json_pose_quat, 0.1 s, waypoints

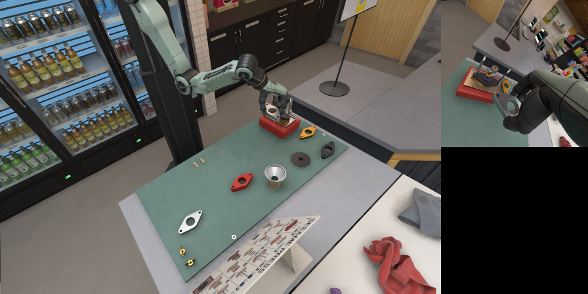R 443 432 1077, 8 0 -100, -5 100 -1, 49, tips 19 20 149, 31 89 150, 8 89 150, -13 52 67. Base. Camera 1157 55 1685, -68 12 -72, 27 96 -10
{"arm": {"position": [0.443, 0.432, 1.077], "rotation": [0.038, -0.026, 0.999, -0.002], "gripper": 0.049, "thumb": [0.019, 0.020, 0.149], "index": [0.031, 0.089, 0.150], "middle": [0.008, 0.089, 0.150], "ring": [-0.013, 0.052, 0.067]}, "base": [0.000, 0.000, 0.000]}

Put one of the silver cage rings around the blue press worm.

{"arm": {"position": [0.411, 0.462, 1.089], "rotation": [0.034, -0.083, 0.996, 0.002], "gripper": 0.035, "thumb": [0.022, 0.062, 0.137], "index": [0.029, 0.067, 0.145], "middle": [0.007, 0.067, 0.143]}, "base": [0.000, 0.000, 0.001]}
